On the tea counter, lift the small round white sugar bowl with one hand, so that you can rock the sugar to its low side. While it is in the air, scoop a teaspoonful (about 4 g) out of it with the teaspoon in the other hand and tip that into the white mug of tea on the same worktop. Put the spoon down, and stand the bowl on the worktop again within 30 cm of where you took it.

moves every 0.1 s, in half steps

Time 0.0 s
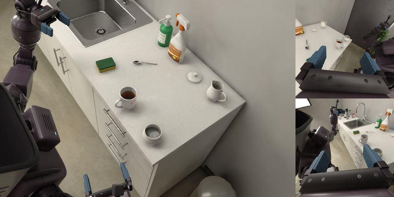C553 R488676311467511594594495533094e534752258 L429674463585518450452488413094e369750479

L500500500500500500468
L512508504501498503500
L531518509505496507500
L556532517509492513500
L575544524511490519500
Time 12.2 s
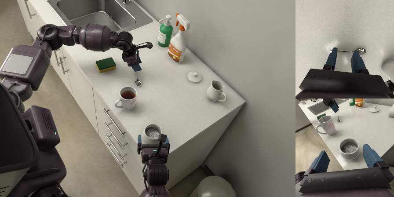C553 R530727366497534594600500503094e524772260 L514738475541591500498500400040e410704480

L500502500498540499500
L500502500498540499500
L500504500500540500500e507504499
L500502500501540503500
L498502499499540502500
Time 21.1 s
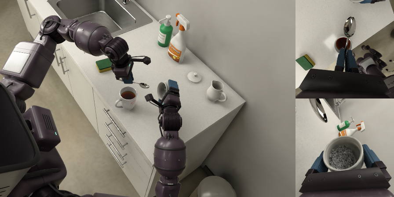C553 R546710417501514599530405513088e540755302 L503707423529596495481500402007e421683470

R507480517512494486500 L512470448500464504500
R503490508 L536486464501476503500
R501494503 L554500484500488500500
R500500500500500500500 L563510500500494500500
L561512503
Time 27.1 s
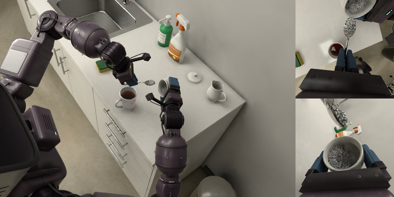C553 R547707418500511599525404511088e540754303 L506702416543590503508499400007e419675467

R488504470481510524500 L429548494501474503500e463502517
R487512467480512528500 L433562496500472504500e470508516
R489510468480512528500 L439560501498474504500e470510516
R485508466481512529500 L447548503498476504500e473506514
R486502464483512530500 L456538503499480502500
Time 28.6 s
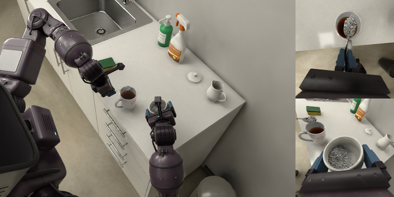C553 R537715392500542591592464517088e539755287 L485720416537592514538499407007e408678472

R485560466506510534500
R486568469508512533500 L500500500
R486572469508512533500
R486568471507510530500
R489554477506508523500
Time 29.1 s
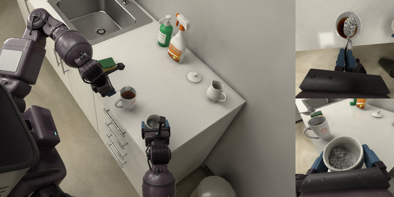C553 R533732384497536593599492506088e529772275 L485720416537592514538499407007e408678472

R492536485505506516500
R497518492503504508500
hold
hold
hold
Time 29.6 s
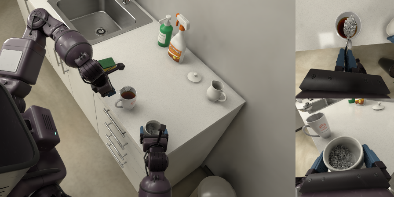C553 R532738382497534594600499503088e525777272 L485720416537592514538499407007e408678472

hold
hold
hold
L500498500495500502500
L500494500488500505500
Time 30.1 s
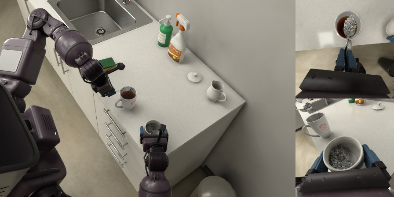C553 R532738382497534594600499503088e525777272 L485720416536592512538497407007e408678472

L500490500479500510500
L502488501473500514500
L504488502470500516500
L503488504469500518500
L503488504466500519500
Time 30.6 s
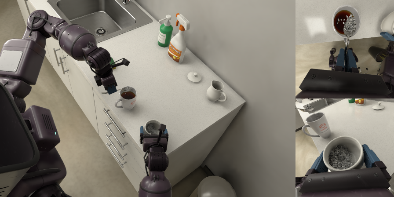C553 R532738382497534594600499503088e525777272 L485718416525596491539481410007e407681474

L504488506466500519500
L505488507467500517500e500512504
L505488507469500518500
L505486509469500518500
L505486509466500519500
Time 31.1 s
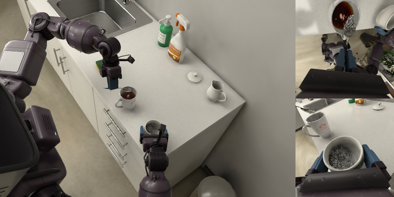C553 R532737382497534594600499503088e525777272 L486714419508591460544460419007e407685476

L504488511466500519500
L504488511467500517500
L505486512467500517500
L506488514468500520500
L506492514468500520500
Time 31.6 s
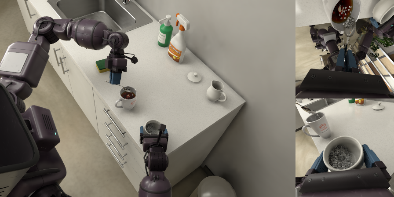C553 R532738382497534594600499503088e525777272 L488710422494575434552446434007e409691477

L506492514467500517500
L505492516467500517500
L507494517467500517500e510520503
L506498514469500518500
L506498514474500516500
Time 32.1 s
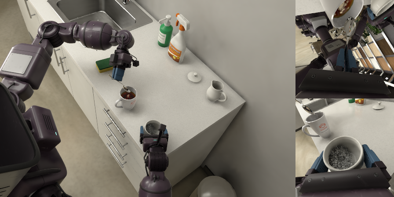C553 R532738382497534594600500503088e525777272 L489709426485553417560438449007e412697478

L504496511481500511500
R498498499 L502496505488500507500
L501500503492500503500
hold
L500500500
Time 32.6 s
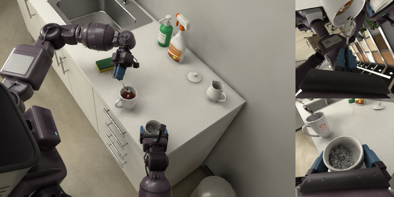C553 R532738382497534594600499503088e525777272 L490709428482543412563436456007e414700478

hold
hold
hold
hold
hold
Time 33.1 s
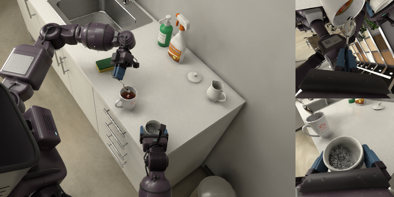C553 R532738382497534594600499503088e525777272 L490709427482543412563436456007e414700478

hold
L497496496508500497500
L493490492514500494500
L488482488522500486500
L486482484528500485500
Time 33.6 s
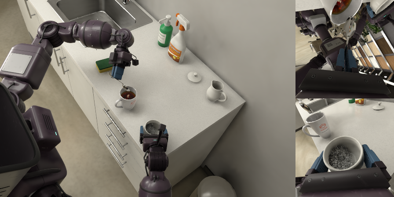C553 R532738382497534594600499503088e525777272 L489707426484552416560438450007e412697478

L486480484533500483500
L488482488533500483500
L496494507533502483500
L509510527533502483500
L523526549533504483500e500486496
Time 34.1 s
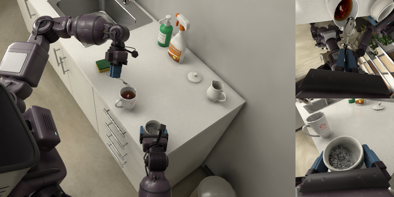C553 R532738382497534594600499503088e525777272 L488706427495578437550448431007e409690477

L529534563533504483500e504490496
L533538570533504483500
L534542572533504483500
L535544573534506481500
L538542572532506480500
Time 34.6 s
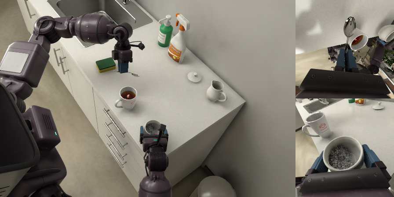C553 R532738382497534594600499503088e525777272 L497716446506593463540464416007e410690476

L538538572532504480500
L538540572532504480500
L540540573530504479500e499506502
L540540573530504479500
L540538573531504477500
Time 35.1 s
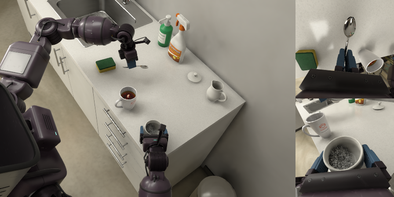C553 R532738382497534594600499503088e525777272 L507726465522597489532482407007e412692477

L538540572531504477500
L538544572529504477500
L536552567527504477500
L525568548520504483500
L515578528512502490500e499526506
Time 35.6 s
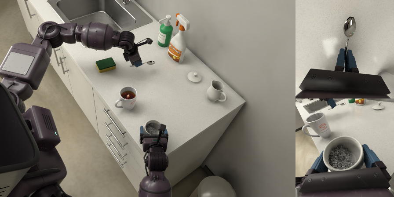C553 R532738382497534594600499503088e525777272 L515740480538592509527499404007e412698478

L505570512
L503550504
L498526499501500498500
L498510499
hold
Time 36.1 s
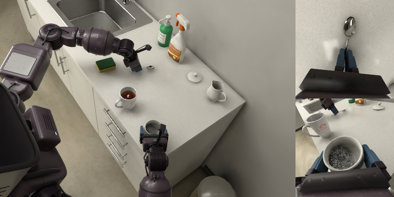C553 R532737382497534594600499503088e525777272 L516749481540591511527500404007e411702479

hold
hold
L501504498
L501508498
L500512500
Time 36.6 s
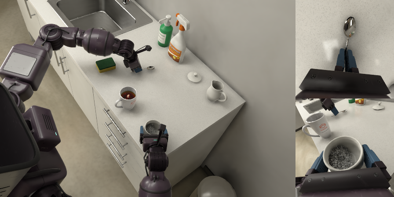C553 R532738382497534594600499503088e525777272 L516750481540591511527500404007e412703479

L500512500
L500512500
L500500500
hold
hold
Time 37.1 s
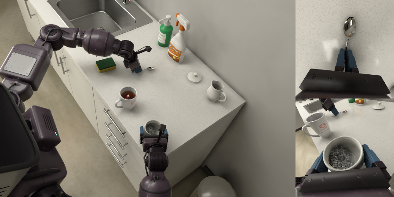C553 R532738382497534594600499503088e525777272 L516752481540591511527500404007e412703479

hold
hold
hold
hold
L500498500500500500525
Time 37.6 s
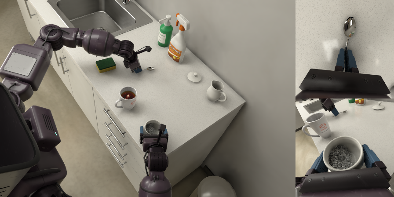C553 R532738382497534594600499503088e525777272 L516752481540591511527500404007e412703479

hold
hold
hold
hold
hold
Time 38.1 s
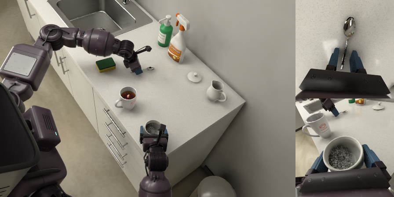C553 R532738382497534594600499503088e525777272 L516751481540591511527500404032e412703479

hold
L500490500
L500474500
L500454500
L498444499
